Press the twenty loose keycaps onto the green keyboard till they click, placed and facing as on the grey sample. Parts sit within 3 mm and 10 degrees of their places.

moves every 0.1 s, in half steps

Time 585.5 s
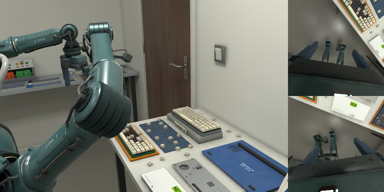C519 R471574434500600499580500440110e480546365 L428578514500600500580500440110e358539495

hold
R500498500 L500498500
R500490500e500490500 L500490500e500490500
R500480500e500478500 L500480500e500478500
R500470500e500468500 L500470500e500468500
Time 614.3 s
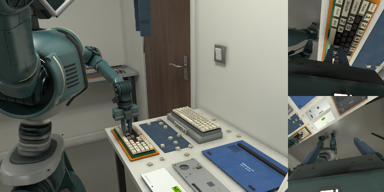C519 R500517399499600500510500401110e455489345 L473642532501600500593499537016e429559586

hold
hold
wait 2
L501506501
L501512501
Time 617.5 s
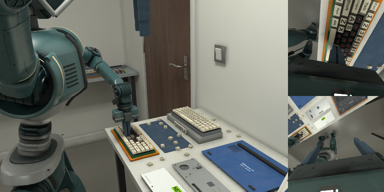C519 R500517398499600500510500401110e455489345 L473643532501600500593499536003e429560586

hold
L500514500
L499500501
L497494500
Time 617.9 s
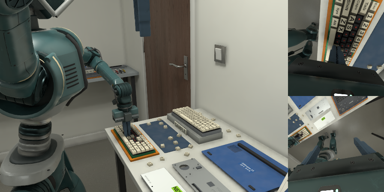C519 R500517399499600500510500401110e455489345 L473643532501600500593499536003e429560586

L499492499
hold
hold
L501500501
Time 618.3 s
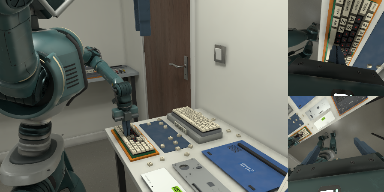C519 R500517399499600500510500401110e455489345 L472642532501600500593499537003e429559586

L503496500500500500525
L504488498
L525484488500506500500
L560488473500514500500
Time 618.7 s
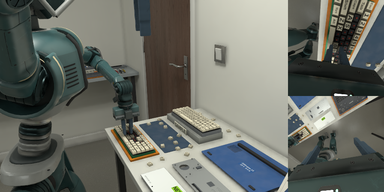C519 R500517399499600500510500401110e455489345 L475640531501600500594499535024e431560585

L589494460500518500500
L611496450500522500500
L615502449500524500500
L610512449500524500500
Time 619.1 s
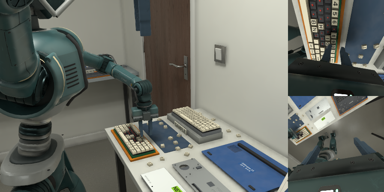C519 R500517399499600500510500401110e455489345 L498640521501600500598499519028e449569576

L586524460500518500500
L558532475500512497500
L531530487500506497500
L513520495
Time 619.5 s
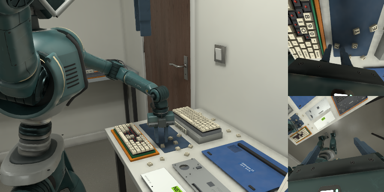C519 R500517399499600500510500401110e455489345 L512645515501600500600499509028e460574567

L503510500
hold
hold
hold
hold
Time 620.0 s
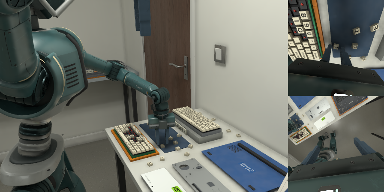C519 R500517399499600500510500401110e455489345 L512647515501600500600499510028e460574566

hold
L500512500
L500520500
L499518499
L500510500
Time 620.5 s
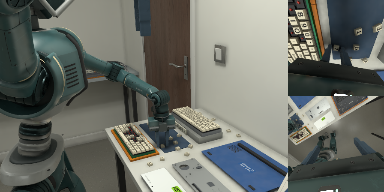C519 R500517399499600500510500401110e455489345 L512650515501600500600499509028e460576565

L500506500
hold
hold
hold
L501498501500500500482
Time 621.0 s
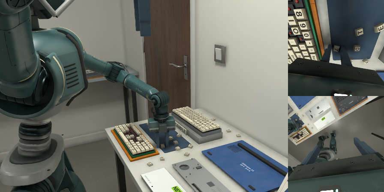C519 R500517399499600500510500401110e455489345 L512651515501600500600499509028e460576565

hold
hold
hold
hold
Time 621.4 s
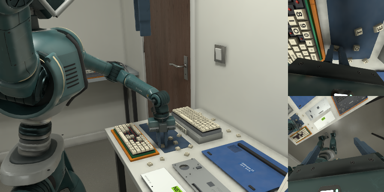C519 R500517399499600500510500401110e455489345 L512650515501600500600499509017e460576565

L500502500500500500492
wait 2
L500486500
L497470503
L486454512500496500500
